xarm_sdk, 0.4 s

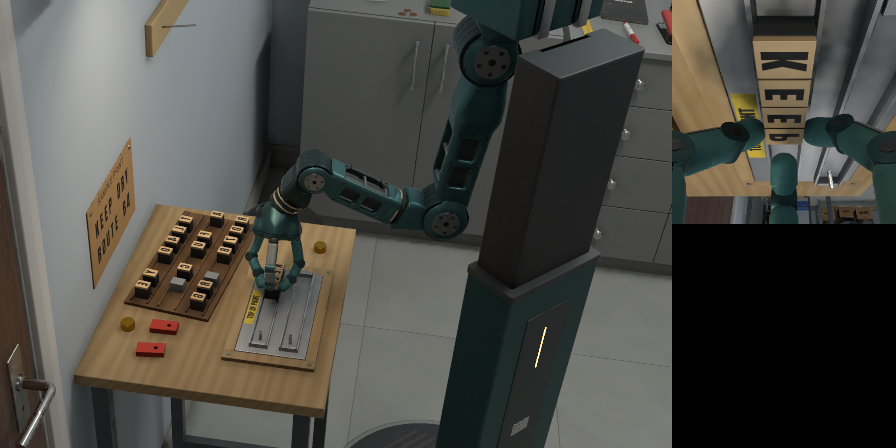R 232 324 46, -31 31 -90, -93 -30 22, 22, tips 0 -24 152, 20 12 152, -10 6 147. Base. Camera -946 1174 1239, 62 -53 -58, -61 -79 7
arm.set_servo_cartesian([231.9, 324.3, 46.5, 166.3, 22.2, -77.1])
arm.set_gripper_position(127)
arm.move_thumb(0.0, -23.6, 151.9)
arm.move_index(20.2, 11.7, 152.5)
arm.move_middle(-9.7, 5.6, 147.3)
base.move(0.0, 0.0, 0.0)

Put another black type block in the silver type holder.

arm.set_servo_cartesian([232.3, 324.6, 46.3, 166.3, 22.2, -77.1])
arm.set_gripper_position(174)
arm.move_thumb(0.0, -27.1, 151.9)
arm.move_index(22.7, 13.1, 152.4)
arm.move_middle(-13.2, 7.6, 148.3)
